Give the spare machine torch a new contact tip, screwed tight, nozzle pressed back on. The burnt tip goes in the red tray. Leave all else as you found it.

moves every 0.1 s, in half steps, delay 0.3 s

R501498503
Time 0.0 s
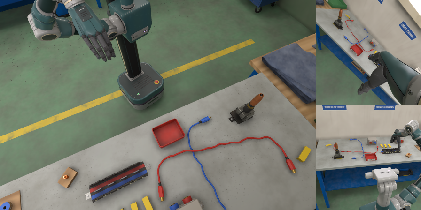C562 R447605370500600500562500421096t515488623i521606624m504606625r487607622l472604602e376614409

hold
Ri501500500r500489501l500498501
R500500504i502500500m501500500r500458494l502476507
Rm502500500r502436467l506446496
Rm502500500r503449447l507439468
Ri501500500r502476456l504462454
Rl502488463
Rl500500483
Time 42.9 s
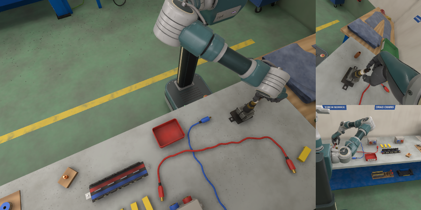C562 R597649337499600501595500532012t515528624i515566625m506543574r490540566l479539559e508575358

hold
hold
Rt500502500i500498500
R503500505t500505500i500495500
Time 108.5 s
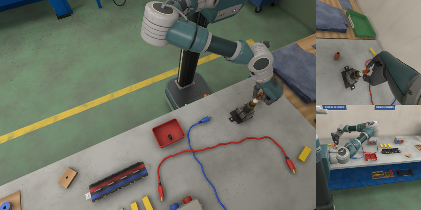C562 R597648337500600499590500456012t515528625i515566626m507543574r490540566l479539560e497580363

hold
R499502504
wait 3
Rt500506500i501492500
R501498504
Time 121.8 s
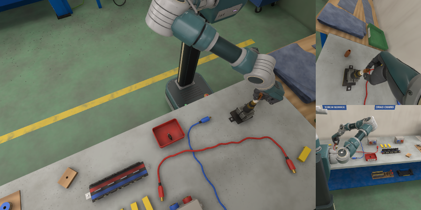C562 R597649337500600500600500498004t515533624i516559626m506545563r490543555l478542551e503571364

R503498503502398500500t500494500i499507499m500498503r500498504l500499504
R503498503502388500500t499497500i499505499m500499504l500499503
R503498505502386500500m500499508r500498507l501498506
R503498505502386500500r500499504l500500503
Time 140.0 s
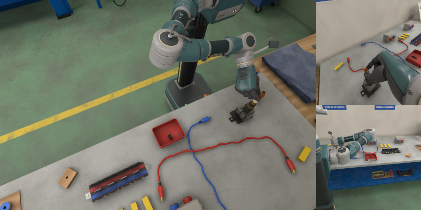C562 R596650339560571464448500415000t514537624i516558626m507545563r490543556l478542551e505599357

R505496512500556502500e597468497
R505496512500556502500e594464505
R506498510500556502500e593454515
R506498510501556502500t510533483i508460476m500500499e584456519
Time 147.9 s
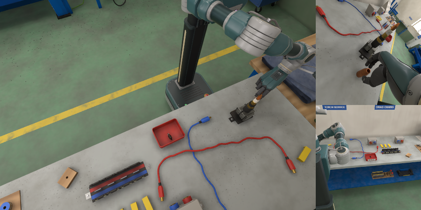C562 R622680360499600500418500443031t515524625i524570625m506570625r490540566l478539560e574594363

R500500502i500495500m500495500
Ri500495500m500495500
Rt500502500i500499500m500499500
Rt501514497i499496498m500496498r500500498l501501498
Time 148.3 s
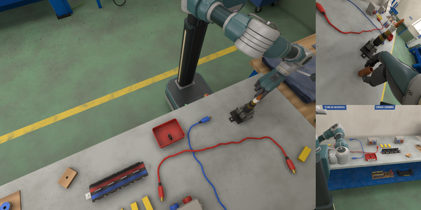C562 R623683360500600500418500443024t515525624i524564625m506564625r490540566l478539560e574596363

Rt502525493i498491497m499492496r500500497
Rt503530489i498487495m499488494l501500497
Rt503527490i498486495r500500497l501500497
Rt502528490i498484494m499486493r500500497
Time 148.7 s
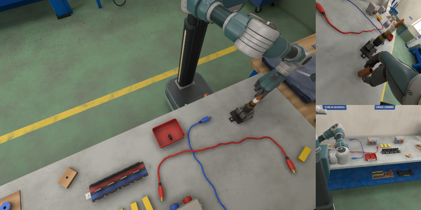C562 R622683360500600500418500443022t515525625i524562626m507561625r490540566l479539560e574596363

Rt502527490r500500497l500500498
R500496502r500500497l500500498
R500478502
R498456501r500500497l500501498
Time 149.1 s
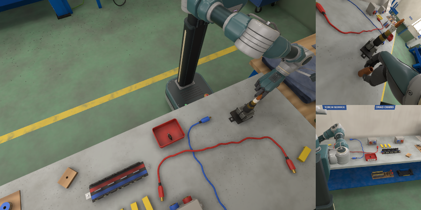C562 R622683360500600500418500443018t516529624i524562625m506561625r490540562l479539556e574596363

R496432499
R493414496
R491402494m501486494r499501498l500501498
R489398493
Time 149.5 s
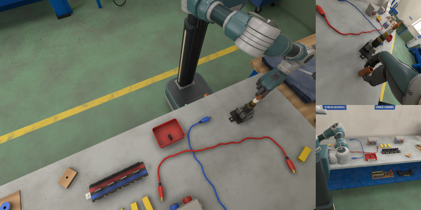C562 R622679360500600500418500443018t515529624i524561625m505561625r491540559l479540554e573593363

R491398494
R491398494r500502499l500501499e477440511
R491398496e480424524
R489398493e479426526
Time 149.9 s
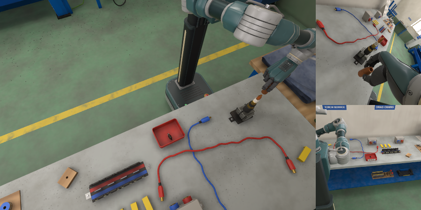C562 R621660359500600500418500443018t515528624i525561625m507561625r490541557l478541551e567581363

R481404487e473430526
R471414476e463436524
R457436465e453456513
R447458456
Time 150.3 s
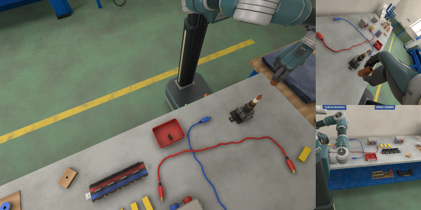C562 R618639357500600500418500443018t515528624i525561625m507561625r490542556l478542551e562567366

R440480450e444488492
R438492450e448482502
R442498453e454486501
R450496461
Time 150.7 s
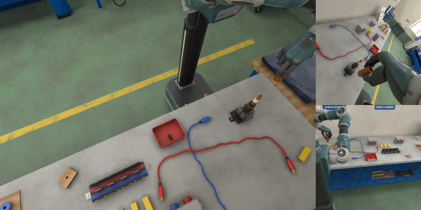C562 R610625350500600500418501443018t515528624i525561625m507561625r490543556l478542551e552557369

R471498476
R489500493
hold
hold
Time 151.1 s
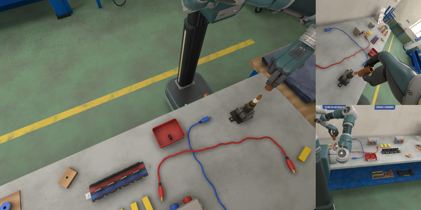C562 R598624339500600501418501443018t515528624i525561625m507561625r490543556l478542551e541554369

hold
hold
R501514502500502502500
R503532503499502504500
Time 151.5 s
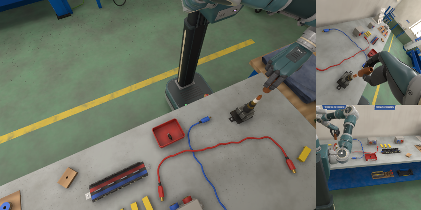C562 R596624338500600500418500443018t515528624i525561625m507561625r490543556l478542551e540554368

R503544503
R503544503
R501546504
R501548504
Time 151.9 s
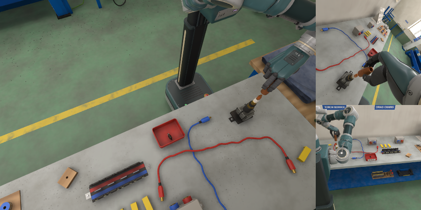C562 R597629338498600500418499443018t515528624i525561625m507561625r490543556l478542551e541556368

R501546502500498500500
R501540502
R501532502
R501524504
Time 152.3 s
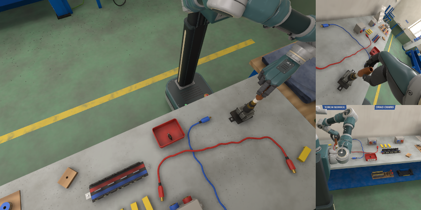C562 R597639338498600500418499443018t515528624i525561625m507561625r490543556l478542551e543560365

R501520504e509506498
R501516502
R501510502
R500504502
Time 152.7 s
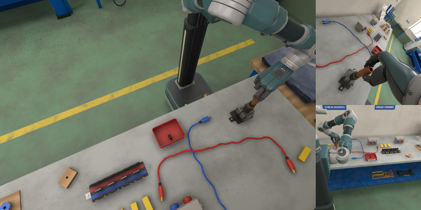C562 R597646338498600500418499443018t515528624i525561625m507561625r490543556l478542551e545564363

hold
hold
hold
R501504502
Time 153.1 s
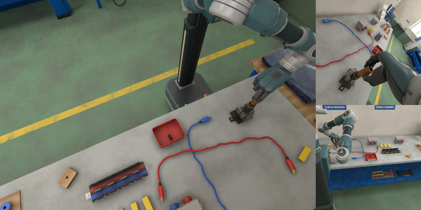C562 R597647338498600500418499443018t515528624i525561625m507561625r490543556l478542551e545564363

R501506502t504528490
R501508502
R499510504
R500514502
R501518502
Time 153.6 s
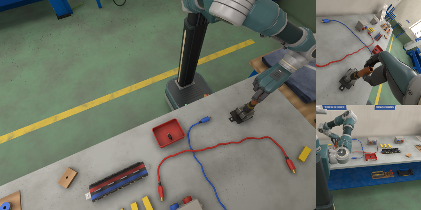C562 R597648338498600500418499443018t516528624i525561625m507561625r490543556l478542551e545565363

R501520502
R501524502
R501524502
hold
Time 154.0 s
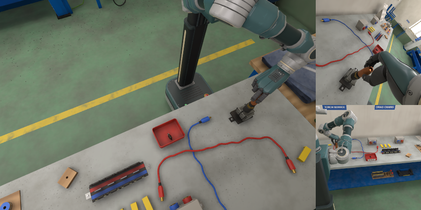C562 R597650338498600500418499443018t517528624i525561625m507561625r490543556l478542551e546566362

R501516502t502529489i497486495m498487494
hold
hold
hold
R499504504
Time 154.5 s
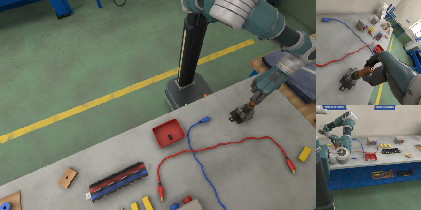C562 R597651338498600500418498443018t516528624i525561625m507560625r490543556l478542551e546567362

R499494504
R499494504
R499494504
hold
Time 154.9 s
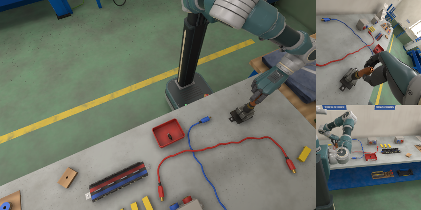C562 R597651338498600500418499443018t515528624i525561625m505560624r490543556l478542551e546567362

hold
Rt501515496i498493498m500493498
Rt499500500i500499500m500499500
Rt500499500i500501500m500501500
Rt500499500i500501500m500502500
Rt500499499i500502499m500502499
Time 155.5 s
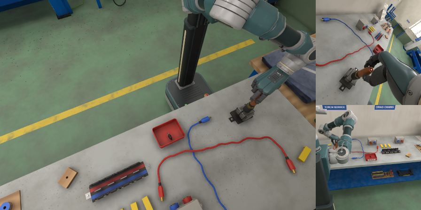C562 R597651338498600500418499443019t516528624i524562625m505561625r490543556l478542551e546566362

Rt500499500i500503500m500503500
Rt500493500i500510500m500509500r500500503l500499503
Rt500489500i499514501m500515501r500499504
Rt500485500i499517500m501518500r500498507l501498506
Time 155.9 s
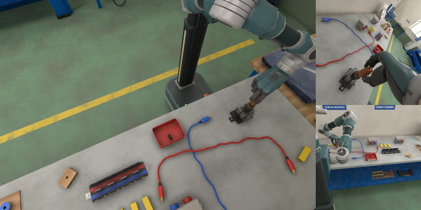C562 R597650338498600500418499443024t516524624i525563625m505563625r490543556l478542551e546566362

Rt499484500i499517500m501519500l500499503
Rt499490500r500500504l501498503
Rr500500502l501499503
Rr500500502
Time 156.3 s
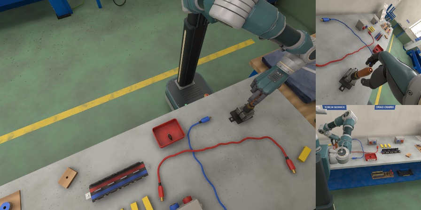C562 R597650338498600500418499443053t515512625i524580626m506580625r490541561l478540555e546566362

Ri500501500r500500502
Rr500500502l500500501
hold
R501484502
R501460502
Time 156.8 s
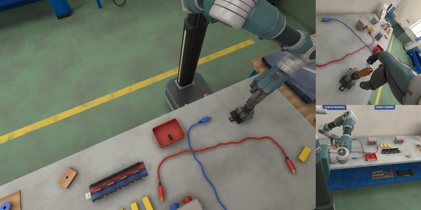C562 R597650338498600500418499443070t514504625i524589626m506589625r490541566l479539559e546566362

R501438502
R499432504
R490432506500498500500
R479436509500494500500
R464444514500484500500e448466518
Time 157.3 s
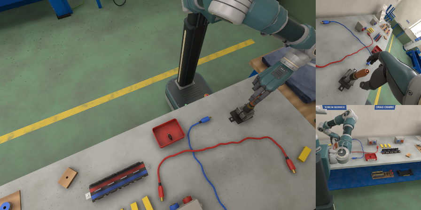C562 R597643338498600500418499443070t514504625i524589626m506589625r490541566l479539559e544563364

R450456519500474500500
R441466522500466500500
R439474522500464500500
R439478520500462500500
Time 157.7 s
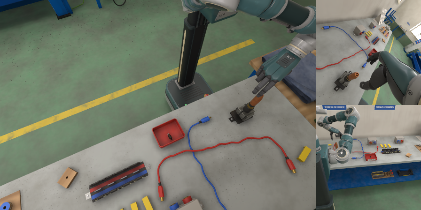C562 R593630339499600500421499438070t514504625i524589626m506589625r490541566l479539559e536556367

R439478520500464500500
R441478522500468500500
R445478521500474500500
R461484515500482500500
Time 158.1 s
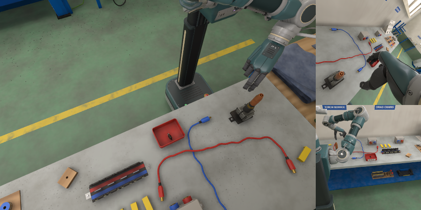C562 R580624343500600500440499420070t514504625i524589626m506589625r490541566l479539559e517553371

R482492508
hold
hold
hold
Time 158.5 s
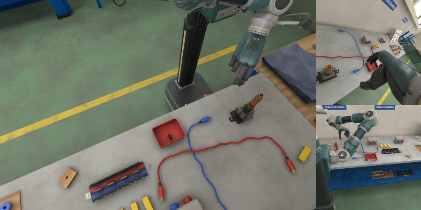C562 R568620347500600499456500410070t514504625i524589626m506589625r490541566l479539559e499556376

hold
hold
R501500504
R501500504
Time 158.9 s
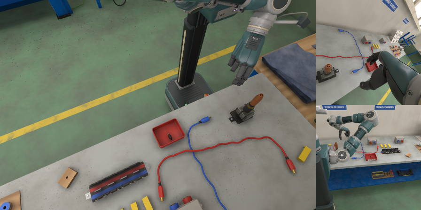C562 R568620347500600499457500410070t514504625i524589626m506589625r490541566l479539559e498556376

hold
hold
hold
hold
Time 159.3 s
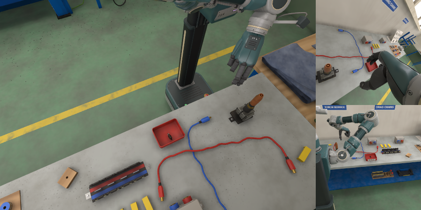C562 R568620347500600499457500410070t514504625i524589626m506589625r490541566l479539559e498556376

hold
hold
hold
hold
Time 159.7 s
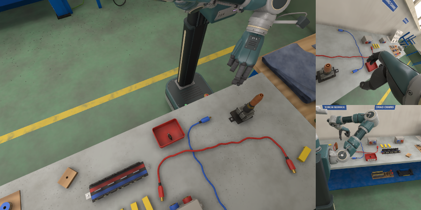C562 R568620347500600499457500410070t514504625i524589626m506589625r490541566l479539559e498556376

done
